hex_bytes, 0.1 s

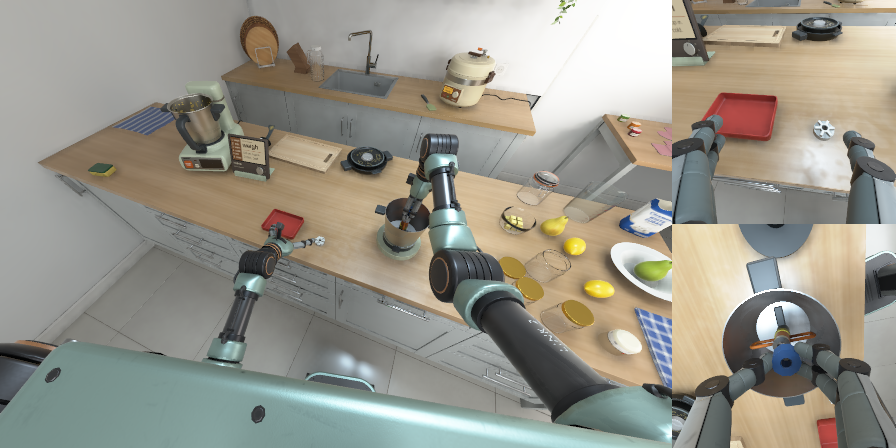R 250 557 494, -1 100 3, -51 2 -86, 19, tips 0 -18 145, 12 19 146, -12 18 146. L -156 657 459, 20 57 79, 95 7 -29, 126, tips 0 75 145, 12 -74 147, -12 -74 147. Base. Head 8 52. Camera 763, 0 79 61, 100 0 0

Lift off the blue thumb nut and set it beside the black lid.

85885F7E58387A4957F63800800800800800800800800800800800800800800800000800800800800800800800800800800800800800800
